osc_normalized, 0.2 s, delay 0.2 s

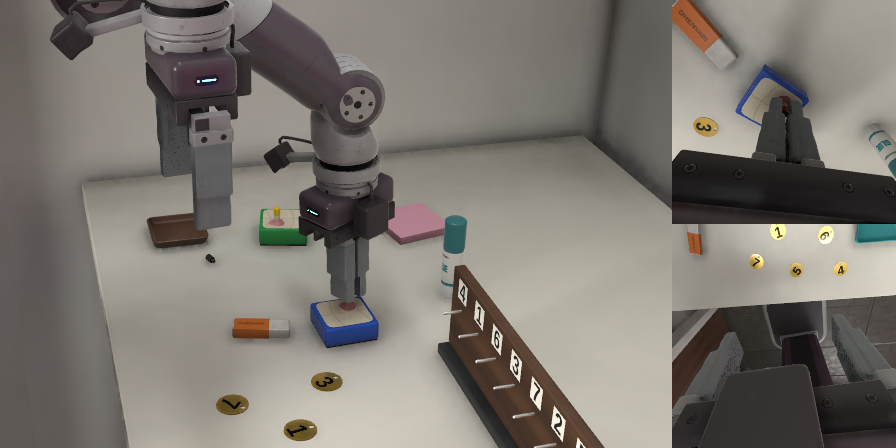R 413 16 270, 0 0 -100, 0 -100 0, 94. L 619 167 50, 4 0 -100, 93 37 4, 7. Camera 203 -792 667, 34 82 -46, 93 -37 2

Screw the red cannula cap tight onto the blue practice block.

[0.000, 0.000, 0.000, 0.000, 0.000, 0.000, -1.00, 0.001, 0.000, 0.000, 0.029, 0.018, -0.719, 0.89]
